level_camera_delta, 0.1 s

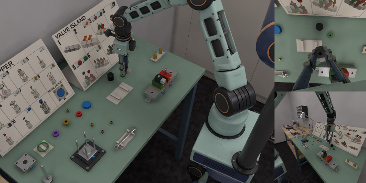R -58 997 1027, -1 100 1, 32 -1 95, 24. Base. Camera 1115, 0 75 66, 100 0 0

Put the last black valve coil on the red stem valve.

R560482504499512499492
